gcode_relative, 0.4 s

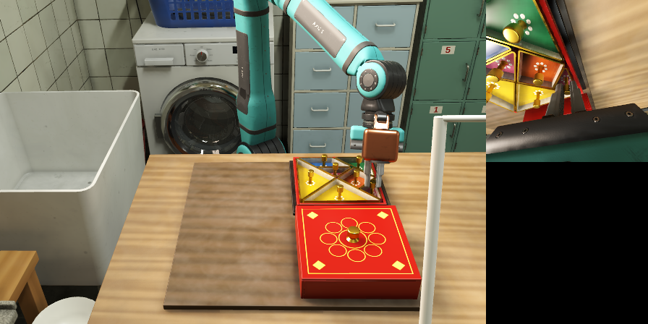R 509 325 56, 39 1 -92, 0 100 1, 12. Camera 1447 227 705, -82 -17 -54, -18 98 -3

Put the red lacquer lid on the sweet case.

G91 G1 X0.6 Y-0.2 Z3.6 A0.0 B0.0 C0.0 S33.4
